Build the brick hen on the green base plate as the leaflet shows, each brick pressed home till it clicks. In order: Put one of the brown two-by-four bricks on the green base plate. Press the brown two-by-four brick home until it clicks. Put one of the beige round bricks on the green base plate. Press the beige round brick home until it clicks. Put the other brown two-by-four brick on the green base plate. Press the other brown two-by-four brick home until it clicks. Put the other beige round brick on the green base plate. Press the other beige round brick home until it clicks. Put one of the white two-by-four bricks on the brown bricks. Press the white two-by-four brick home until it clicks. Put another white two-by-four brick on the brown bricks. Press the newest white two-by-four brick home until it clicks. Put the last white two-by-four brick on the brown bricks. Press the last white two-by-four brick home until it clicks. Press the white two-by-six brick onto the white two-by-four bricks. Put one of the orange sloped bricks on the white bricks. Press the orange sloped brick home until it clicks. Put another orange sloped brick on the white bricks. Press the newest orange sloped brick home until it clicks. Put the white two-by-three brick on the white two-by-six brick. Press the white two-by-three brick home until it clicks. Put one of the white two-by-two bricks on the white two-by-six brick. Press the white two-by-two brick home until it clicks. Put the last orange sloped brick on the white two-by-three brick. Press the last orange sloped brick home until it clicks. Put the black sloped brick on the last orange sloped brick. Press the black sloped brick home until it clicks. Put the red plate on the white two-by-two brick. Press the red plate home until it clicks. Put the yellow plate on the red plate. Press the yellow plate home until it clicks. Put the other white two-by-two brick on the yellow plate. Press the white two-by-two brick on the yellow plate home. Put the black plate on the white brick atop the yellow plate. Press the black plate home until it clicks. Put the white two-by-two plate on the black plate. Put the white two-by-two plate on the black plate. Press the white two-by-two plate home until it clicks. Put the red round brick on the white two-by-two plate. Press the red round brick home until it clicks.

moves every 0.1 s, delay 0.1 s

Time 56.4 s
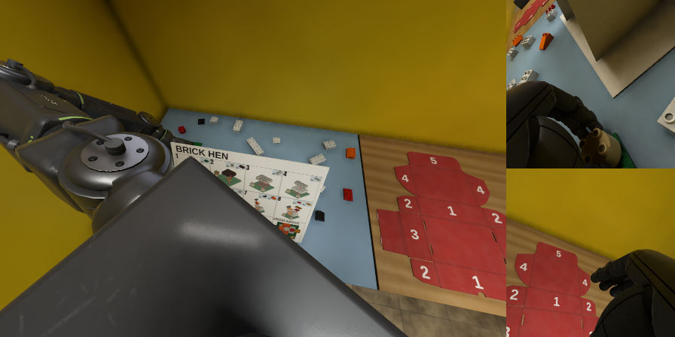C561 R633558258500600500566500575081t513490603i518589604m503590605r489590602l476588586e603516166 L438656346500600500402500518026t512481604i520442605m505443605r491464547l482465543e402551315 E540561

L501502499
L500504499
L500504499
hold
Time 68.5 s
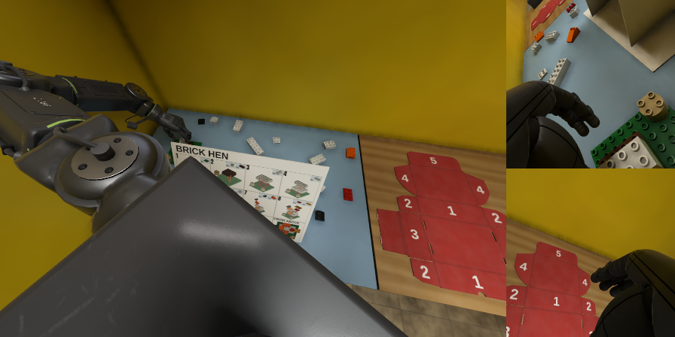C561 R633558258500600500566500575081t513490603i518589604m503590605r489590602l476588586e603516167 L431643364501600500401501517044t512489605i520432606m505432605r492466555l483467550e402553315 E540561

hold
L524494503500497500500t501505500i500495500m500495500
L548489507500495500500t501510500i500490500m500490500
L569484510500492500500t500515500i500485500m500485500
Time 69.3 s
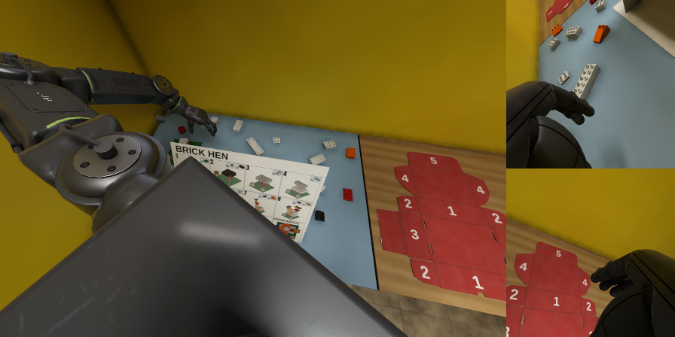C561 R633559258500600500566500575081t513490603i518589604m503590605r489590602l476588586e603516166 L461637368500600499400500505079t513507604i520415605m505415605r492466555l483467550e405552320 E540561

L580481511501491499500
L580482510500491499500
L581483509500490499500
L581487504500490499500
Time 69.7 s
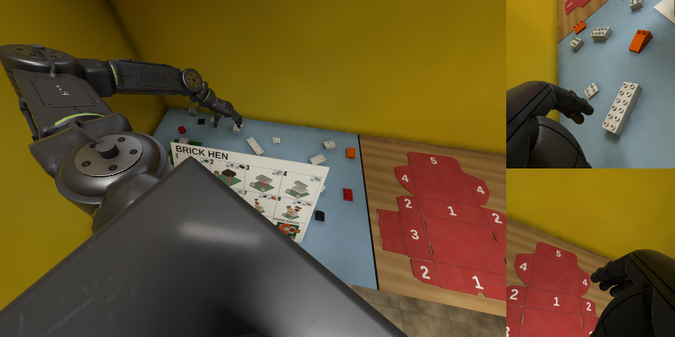C561 R633558258500600500566500575081t513490603i518589604m503590605r489590602l476588586e603516166 L486631372500600499400500495080t513507604i520415605m505415605r492466555l483467550e413554329 E540561

L581493498501490499500e541505534
L581500490501490499500
L579507483501490499500
L577513477500490499500
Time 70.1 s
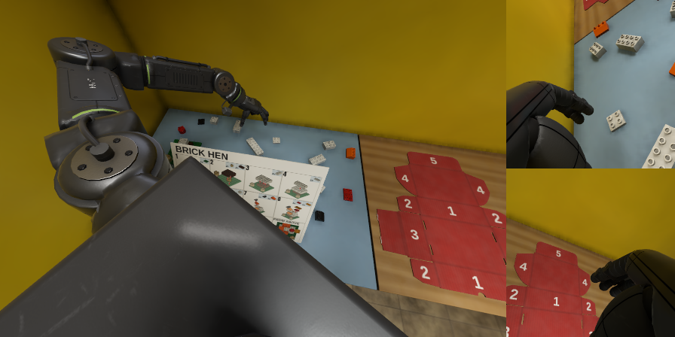C561 R633559258500600500566500575081t513490603i518589604m503590605r489590602l476588586e603516166 L511631370500600500401500484080t513507604i520414605m505415605r492466555l483467550e427556339 E540561

L576517473500491499500
L575520471500491499500
L574521470500491499500
L573522469501491499500
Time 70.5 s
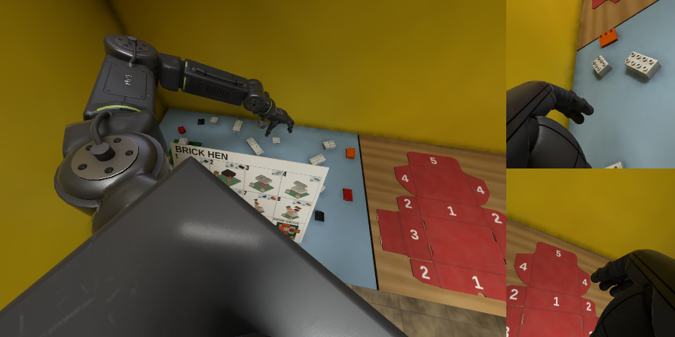C561 R633559258500600500566500575081t513490603i518589604m503590605r489590602l476588586e603516166 L532636363501600499403500476080t513507604i520414605m505415605r492466555l483467550e440559345 E540561

L573522469501490499500e567530507
L573522470501490499500
L572522470500490499500
L565520473500491499500
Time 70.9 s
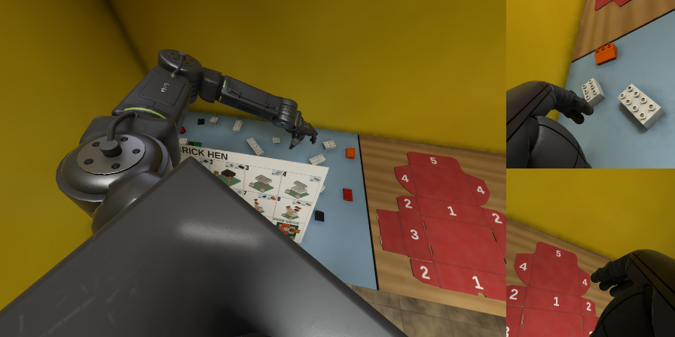C561 R633559258500600500566500575081t513490603i518589604m503590605r489590602l476588586e603516166 L555642353501600500406501467080t513507604i520414605m505415605r492466555l483467550e460568348 E540561

L555517477500493500500
L536511484501495500500
hold
hold
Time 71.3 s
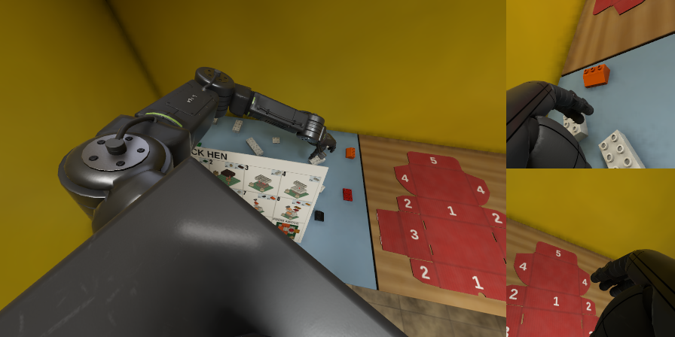C561 R633559258500600500566500575081t513490603i518589604m503590605r489590602l476588586e602516166 L571647346501600499408501460080t513507604i520414605m505415605r492466555l483467550e478576345 E540561

hold
hold
hold
hold
L499500500
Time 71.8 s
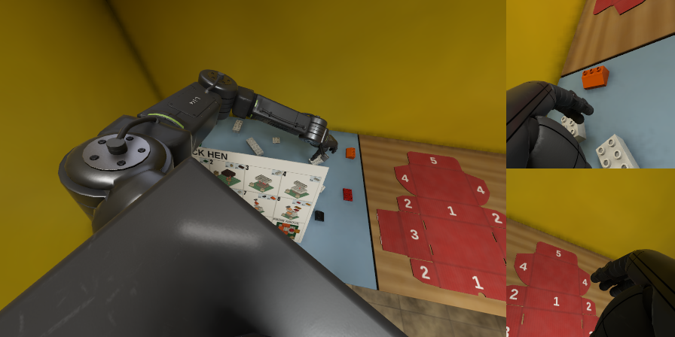C561 R633559258500600500566500575081t513490603i518589604m503590605r489590602l476588586e602517166 L572648346501600500409501459080t513507604i520414605m505415605r492466555l483467550e480577344 E540561

L498506502t500494500i500506500m500505500
L496517505
L495526507i500505500e504509495
L496530505t500496500i500506500m500505500
L497526502t500495500i500506500m500505500
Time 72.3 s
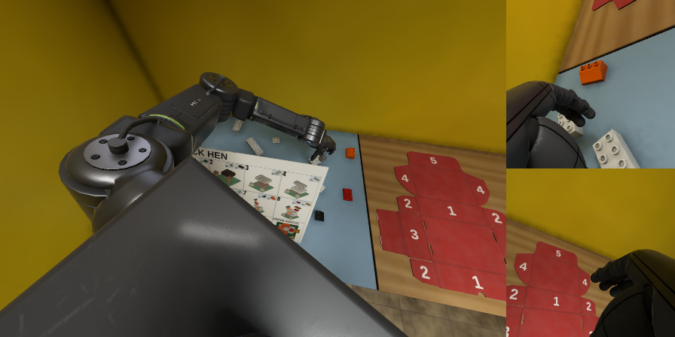C561 R633559258500600500566500575081t513490603i518589604m503590605r489590602l476588586e602517166 L572652347501600500409501459069t513501604i520421605m505419605r492466555l483467550e480579344 E540561

L498520500t500494500i500506500m500505500
L498513500t500495500i500506500m500505500
Lt500499500i500501500m500505500
Lt500496501i500503501m500501500
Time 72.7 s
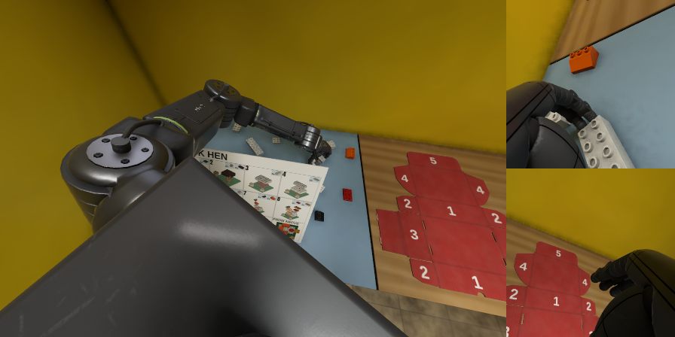C561 R633559258500600500566500575081t513490603i518589604m503590605r489590602l476588586e602517166 L571659348501600500409501459061t513498604i520425605m505424605r492466555l483467550e482582342 E540561

Lt500491501i499505501m500502500r500500499l500500499
Lt501485500i499507500m500504499r500500497l500500498
Li499508500m500505500
Ll501500498
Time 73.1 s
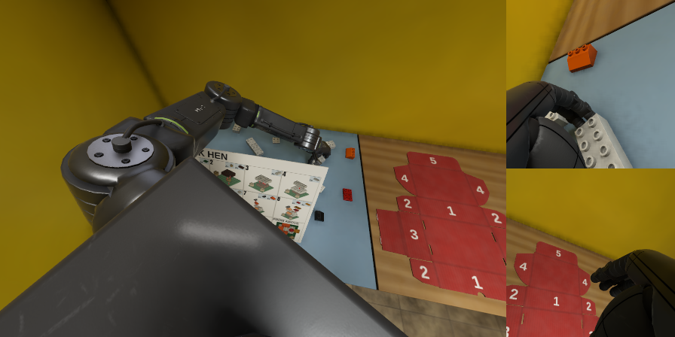C561 R633559258500600500566500575081t513490603i518589604m503590605r489590602l476588586e603517166 L571660348501600500409501459060t513498605i520426606m505425605r492466554l482467549e482582342 E540561

Lm500505500r500500498l501500498
Lr500500498
L499492500r500500498l500500498
L499478500
L491466509500498500500t500487500r500500498l500500498
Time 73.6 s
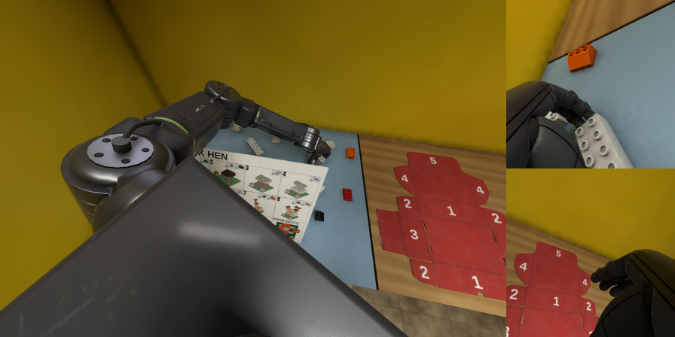C561 R633559258500600500566500575081t513490603i518589604m503590605r489590602l476588586e602517166 L571658348501600500409501459059t513497605i520425605m505425605r492467551l483467545e481582342 E540561

L477459524500494500500
L462459538499490500500e462472515
L452461546499487500500i500508500r500499498l500499499e455471513
L445465546499486499500e451472510
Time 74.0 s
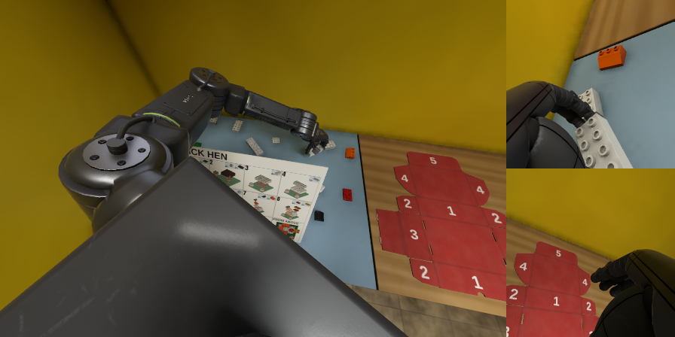C561 R633559258500600500566500575081t513490603i518589604m503590605r489590602l476588586e602517166 L565647355501600500412501453059t512497605i520425605m505425605r492467549l483467544e475576346 E540561

L438471542499485500500
L431478534499485500500
L425485525500484500500r499499499l500499500
L421492517500485500500
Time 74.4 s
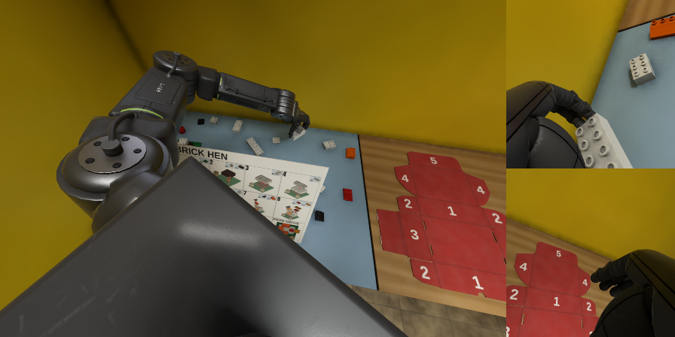C561 R633559258500600500566500575081t513490603i518589604m503590605r489590602l476588586e602517166 L543638369502600500422501438059t512497605i520426605m505425605r492465548l482466543e453567347 E540561

L419497512500485500500
L418500509499485500500
L418501508499485500500
L418501507499485500500
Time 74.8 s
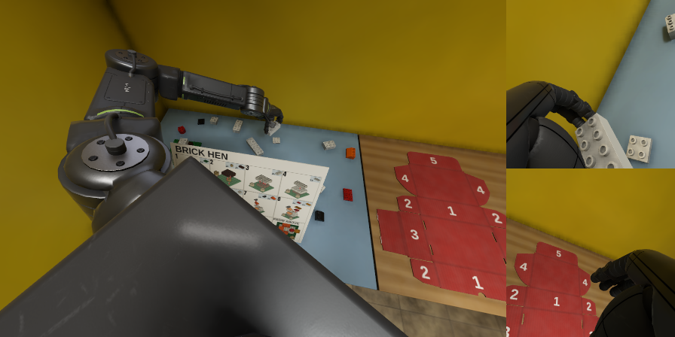C561 R633559258500600500566500575081t513490603i518589604m503590605r489590602l476588586e603517166 L521637373503600500432502427059t512497605i520426605m505425605r491465547l482465543e438564344 E540561

L418501507500485501500
L418501507500485501500
L418501507500485501500
L418501506499485500500
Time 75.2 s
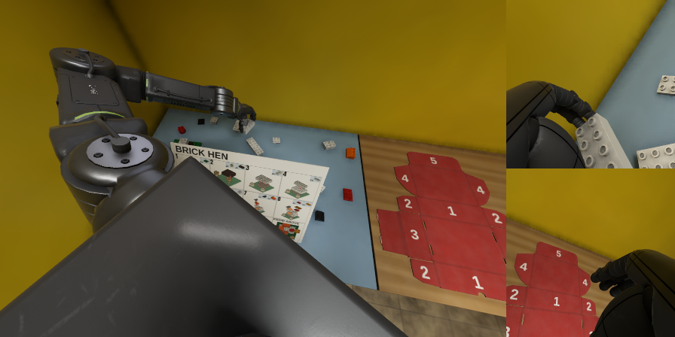C561 R633559258500600500566500575081t513490603i518589604m503590605r489590602l476588586e603516166 L495638376502600500444501417059t512497605i520426605m505425605r491465547l482465543e420559335 E540561

L418502504499485500500
L419503498499484500500
L420506490500484500500e470480465
L423509479500484500500t502487500r500499500l500499499e472484462
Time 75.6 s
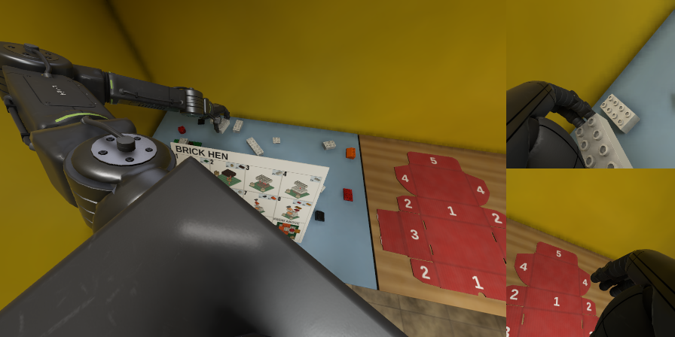C561 R633559258500600500566500575081t513490603i518589604m503590605r489590602l476588586e603516166 L467639377503600499461501408059t512497605i520426605m505425605r491465547l482465543e406550322 E540561

L428513468500484500500
L436514461499485500500
L446514460499486500500
L459517468499490500500
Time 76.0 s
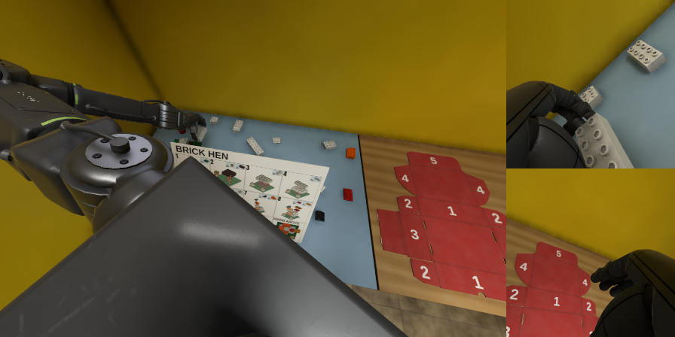C561 R633558258500600500566500575081t513490603i518589604m503590605r489590602l476588586e603516166 L446643368503600500477501403059t513497605i520426605m505425605r491464547l482464542e399546309 E540561

L472522481
L484525491
L491524498500499501500
L495518500
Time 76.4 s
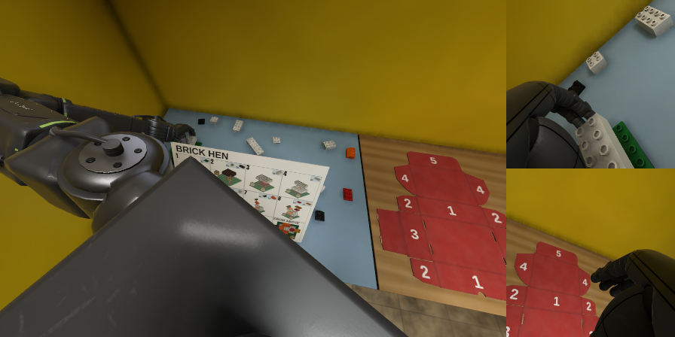C561 R633559258500600500566500575081t513490603i518589604m503590605r489590602l476588586e603516166 L438650363503600500482500402059t513497605i520426605m505425605r491464547l482464542e397549307 E540561

hold
L499504499
Lt500486500
hold
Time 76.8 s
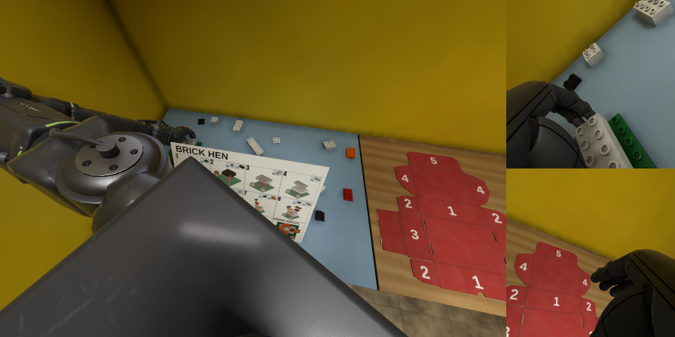C561 R633559258500600500566500575081t513490603i518589604m503590605r489590602l476588586e603516166 L438652363502600500482500402059t513497605i520426605m505425605r491464547l482464542e397551308 E540561

hold
L499502499
L499504499500500499500
L497504500499499496500
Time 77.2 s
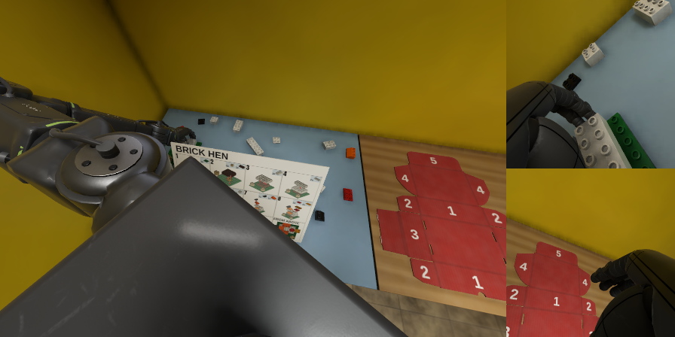C561 R633559258500600500566500575081t513490603i518589604m503590605r489590602l476588586e603516166 L438653363503600500482500402059t513497605i520426605m505425605r491464547l482464542e398551308 E540561

L494503500499499494500
L494502500499499494500
hold
L497503500
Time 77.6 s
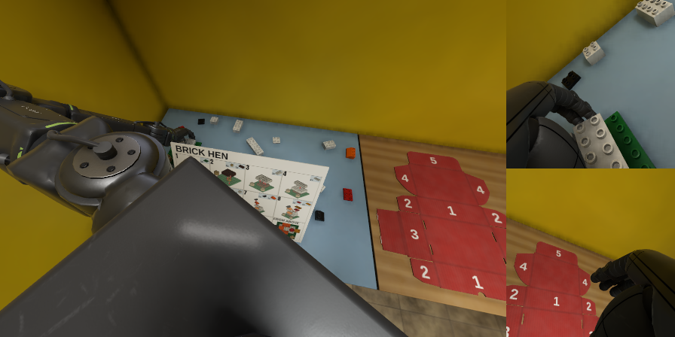C561 R633559258500600500566500575081t513490603i518589604m503590605r489590602l476588586e603516166 L437653363508600499483500401059t513497605i521426605m505425605r491464547l482464542e397552307 E540561

L498506500
hold
hold
hold
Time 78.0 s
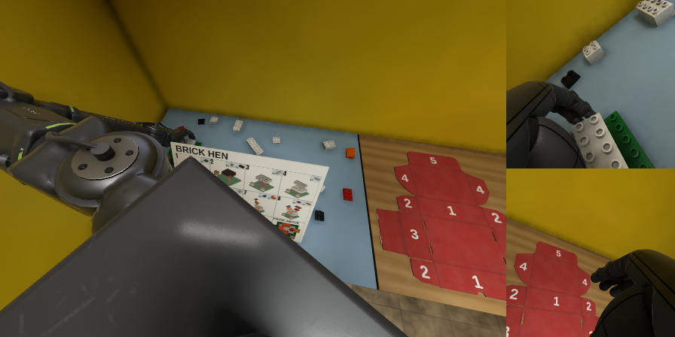C561 R633559258500600500566500575081t513490603i518589604m503590605r489590602l476588586e603516167 L436654364509600499483500401059t513497605i521426605m505425605r491464547l482464542e397553307 E540561

hold
Lt500490500i499506500m500504500
L499502499t500497500i500502500m500501500
L499501499t500501500i500499500m500499500
L499497499t500501500i500499500m500499500
L499482500t500502500i500498500m500498500
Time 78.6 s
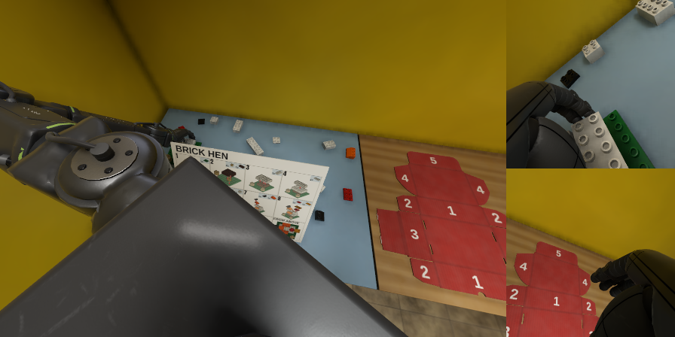C561 R633559258500600500566500575081t513490603i518589604m503590605r489590602l476588586e603516166 L437655363509600499483500401062t513499604i521424605m505424605r491464547l482464542e397553307 E540561

L498469501t500502500i500498500m500497500
L499471511500500502500t500506500i500494500m500494500r500501501l500501501
L499483521501501504500t500504500r500501504l501503502
L500495531501501506500i499496500r500501503l500501503
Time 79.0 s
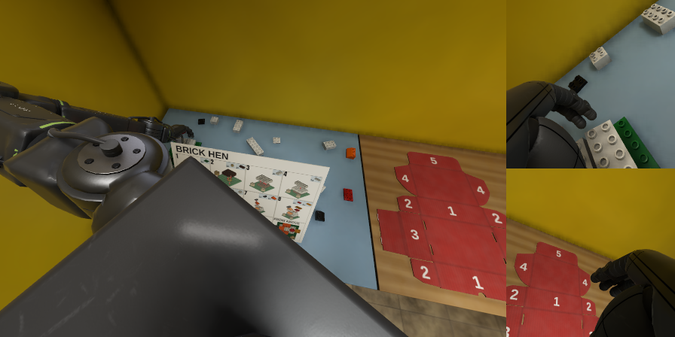C561 R633558258500600500566500575081t513490603i518589604m503590605r489590602l476588586e603516166 L436648364508600499483500401068t513502604i521421605m505421605r491464547l482465543e397548305 E540561

L500502534501500506500r500501506l501502504
L500506526r500501504l500500505
L500509515r500501504
L500513505501500501500r500500502
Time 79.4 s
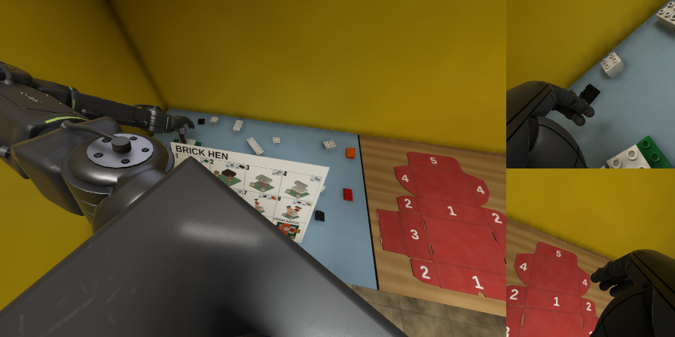C561 R633559258500600500566500575081t513490603i518589604m503590605r489590602l476588586e603516166 L436648374502600499483499402074t513504604i520417605m505418605r492466554l482467548e401548313 E540561

L500516500
L500515499
L500514498t502498501
L500512499t505497502
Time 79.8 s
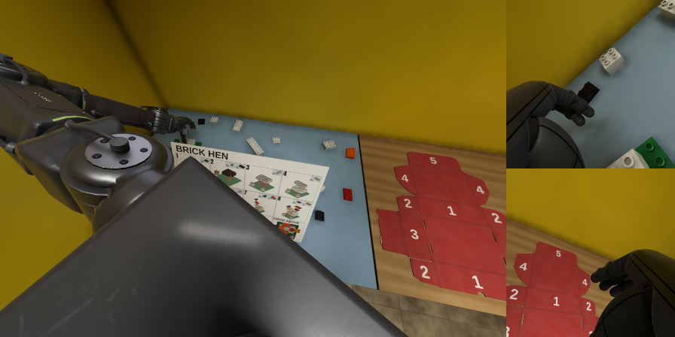C561 R633559258500600500566500575081t513490603i518589604m503590605r489590602l476588586e603516167 L436651376502600500483500402077t508507603i520417605m505418605r492466555l482467549e402550316 E540561

L499508499t508496502
L497489498t511495502
L496470495t513493502
L497467484t513494502
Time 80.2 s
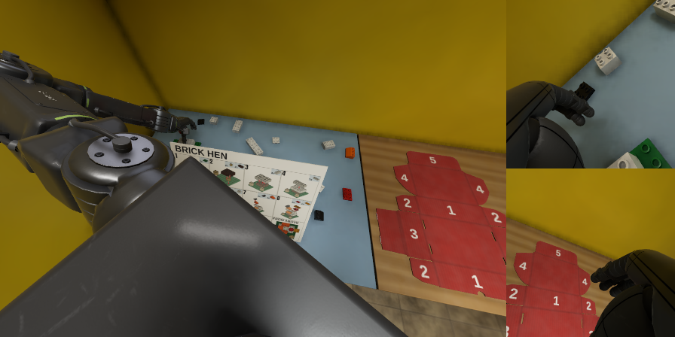C561 R633559258500600500566500575081t513490603i518589604m503590605r489590602l476588586e603516167 L436651375501600497482497402076t509505604i520417605m505418605r492466555l482467549e401548315 E540561

L500473472t504497500
L501486471t497501500
L502494480t495503499
hold
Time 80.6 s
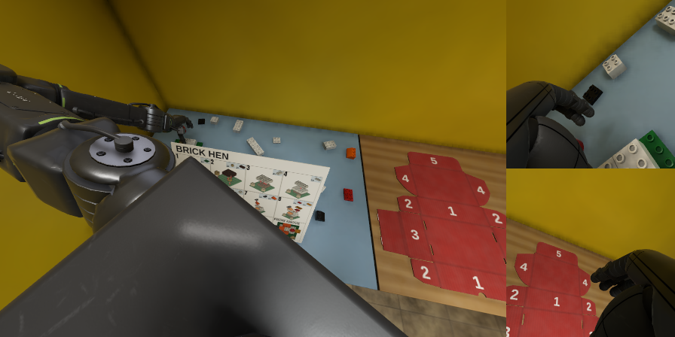C561 R633558258500600500566500575081t513490603i518589604m503590605r489590602l476588586e603516167 L436643368501600500483500402072t516502605i520417605m505418605r492466555l482467549e398544308 E540561

hold
hold
hold
L520502511500501500500t500502500i500498500m500497500
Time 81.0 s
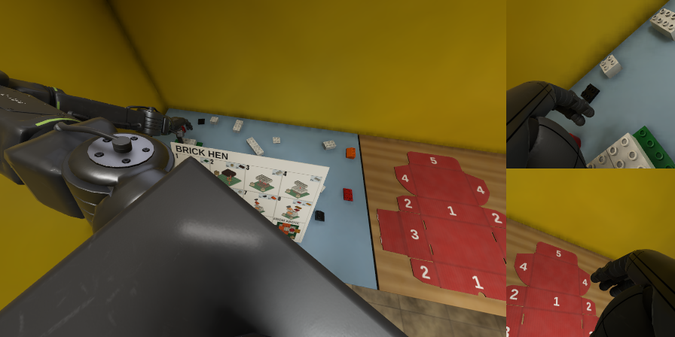C561 R633558258500600500566500575081t513490603i518589604m503590605r489590602l476588586e603516166 L436643367502600500483500402074t513504604i520417605m505418605r492466555l482467549e397544307 E540561

L541504523500503500500t500503500i500497500
L559507533500504500500m500497500
L567508537500504500500
L569508538500504500500
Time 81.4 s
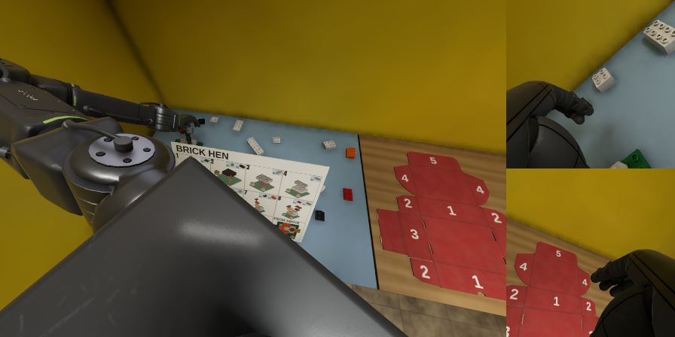C561 R633558258500600500566500575081t513490603i518589604m503590605r489590602l476588586e603516167 L446644373502600500480500402080t513507604i520414605m505415605r492466555l482467549e401547315 E540561

L569507538500504500500
L569507537501505500500
L568507536501504500500
L562506533501504500500e547522536
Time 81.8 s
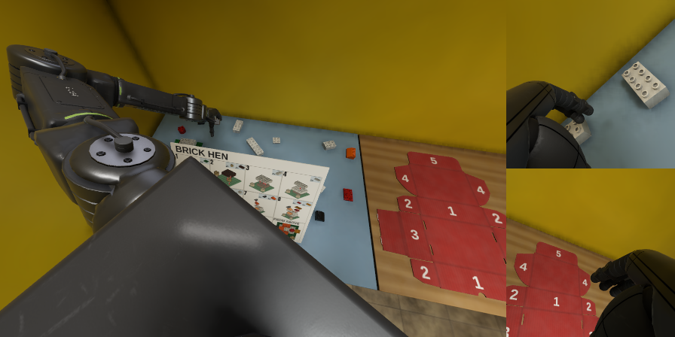C561 R633558258500600500566500575081t513490603i518589604m503590605r489590602l476588586e603516166 L470647386501600499475500403081t513507604i520414605m505414605r492466555l482467549e416558331 E540561

L553504529e542516529
L536502519501502500500e531509520
hold
L507499503
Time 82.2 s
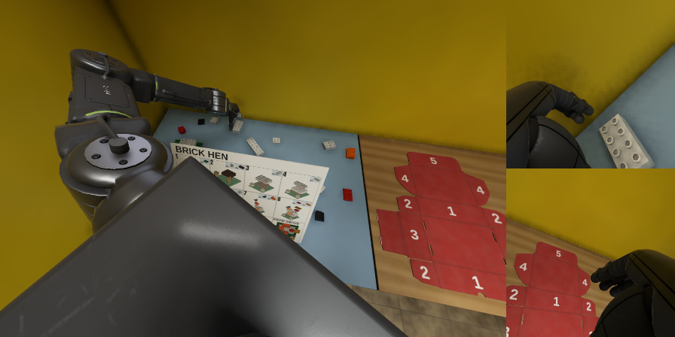C561 R633559258500600500566500575081t513490603i518589604m503590605r489590602l476588586e603516166 L485650394501600499472500404081t513507604i520414605m505414605r492466555l482467549e427562338 E540561

hold
hold
hold
L500509501t500496500i500503500m500502500l501501501
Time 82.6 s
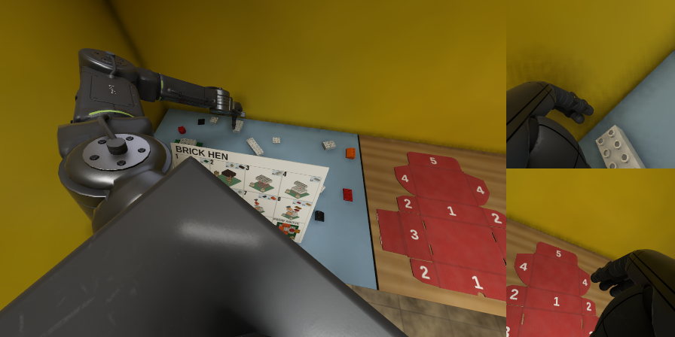C561 R633559258500600500566500575081t513490603i518589604m503590605r489590602l476588586e603516166 L487649395501600500472500404081t513507604i520414605m505414605r492466555l482467549e427562339 E540561

L500517502t500494500i500505500m500504500
L500524502t500494500m500504500
L500526502t500495500i500504500m500505500
L500522501t500494500i500505500m500505500
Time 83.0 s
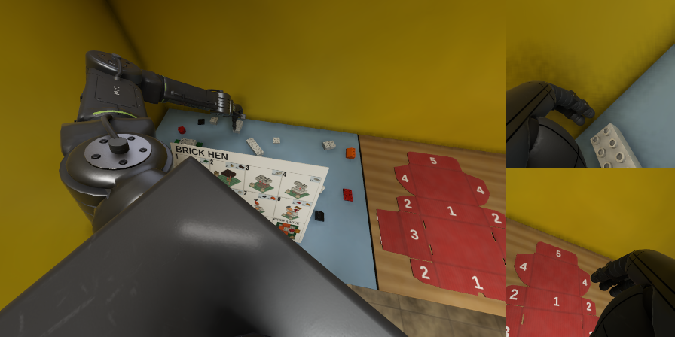C561 R633559258500600500566500575081t513490603i518589604m503590605r489590602l476588586e603516166 L487655396501600500472500404070t513501604i520419605m505418605r492466555l482468550e430565340 E540561

L500516500t500494500m500505500
Lt500494500i500504500m500505500
L500504499t500499500i500499500m500505500
Lt500497500i500501500m500501500
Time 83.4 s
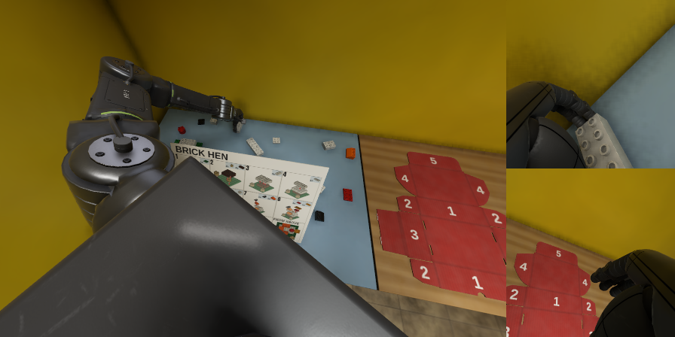C561 R633559258500600500566500575081t513490603i518589604m503590605r489590602l476588586e603516166 L487660396501600500472500404061t513497604i520423605m505423605r492466555l482468550e432567340 E540561

Lt500492500i500504500m500502499r500500499l500499499
Lt500487500i500506500m500505499r500500497l500500498
Lt500486500m500506500
Lt501485500i500507501m500507500l501500498
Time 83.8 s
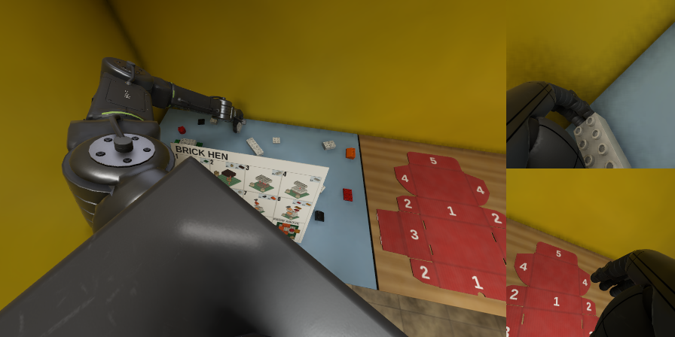C561 R633559258500600500566500575081t513490603i518589604m503590605r489590602l476588586e603516166 L487660396501600500472500404060t513496604i520424605m505424605r492466554l482467549e432568340 E540561

Lr500500498l501500498
Lr500500498
Li499507500r500500498l500500498
L499498500
L499485500r500500498l500500498
L495472498
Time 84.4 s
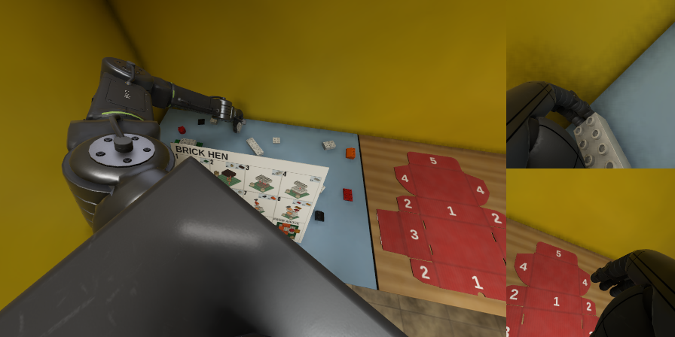C561 R633559258500600500566500575081t513490603i518589604m503590605r489590602l476588586e603516166 L487660396501600500472500404059t513495605i520424605m505424605r492466551l482467546e432567341 E540561

L477464489500499499500
L454464478500498499500r500499498l500499499
L437466470500497499500
L428469466499497499500
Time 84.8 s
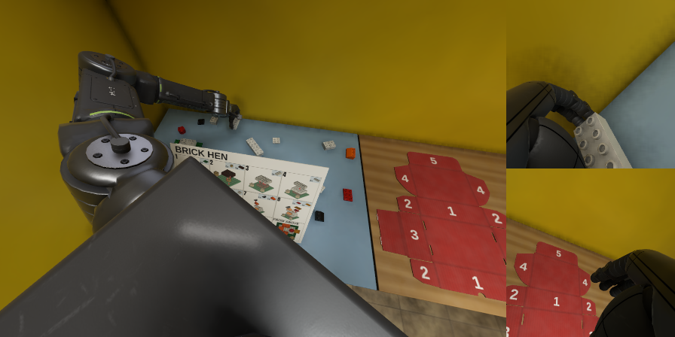C561 R633559258500600500566500575081t513490603i518589604m503590605r489590602l476588586e603517166 L479650393502600500474501404059t513495605i520424605m505424605r492466548l482467544e419559334 E540561

L425474464499497499500
L423480464499497499500e452470448
L422488463499497500500r499499499l500499499
L421496462499496500500
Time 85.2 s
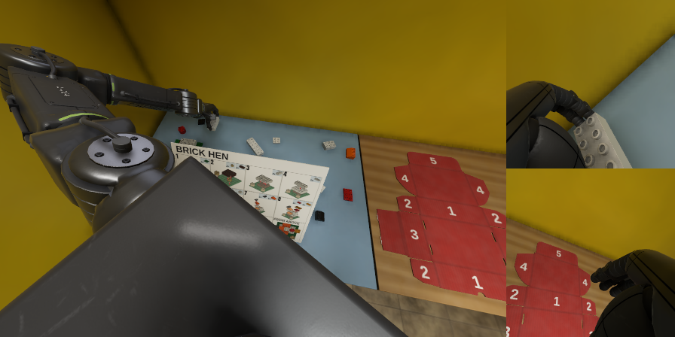C561 R633559258500600500566500575081t513490603i518589604m503590605r489590602l476588586e603516166 L459642384503600500476501403059t513495605i520424605m505424605r492466548l482466544e407552323 E540561

L421504461499496499500
L423509462500496499500
L431511466500497499500
L443513471499497500500
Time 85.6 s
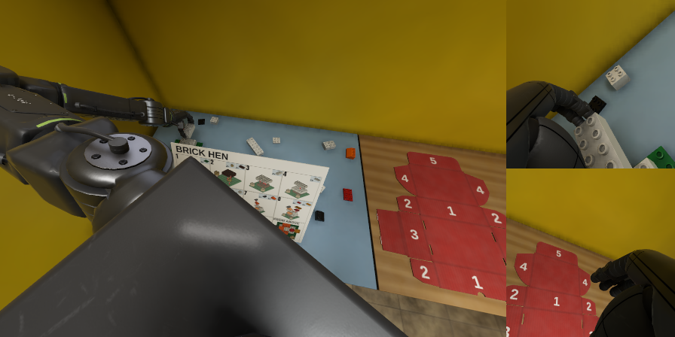C561 R633559258500600500566500575081t513490603i518589604m503590605r489590602l476588586e603516166 L434642373503600500480501402059t513495605i520424605m505424605r491465547l482465543e397545307 E540561

L465518480499498500500
L485523489
L498524495
L503521498
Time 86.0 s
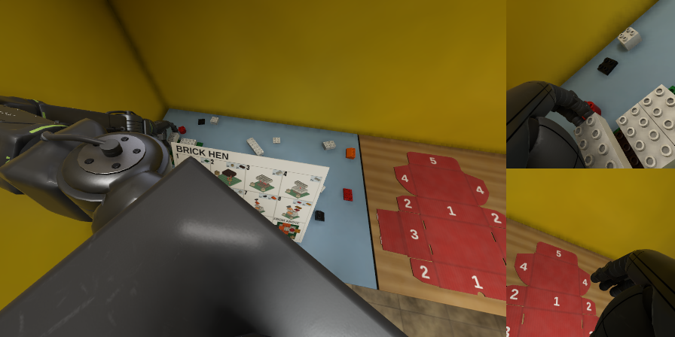C561 R633559258500600500566500575081t513490603i518589604m503590605r489590602l476588586e603516167 L420648366504600500483500402059t513495605i520424605m505424605r491465547l482465543e394549299 E540561

L503514499
hold
hold
hold
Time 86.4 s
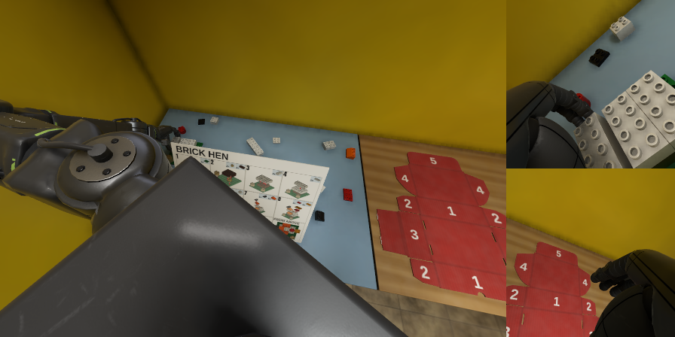C561 R633559258500600500566500575081t513490603i518589604m503590605r489590602l476588586e603516166 L421653366504600499483500401059t513495605i520424605m505424605r491465547l482465543e394553300 E540561

hold
hold
L500499499
L501498499500500501500
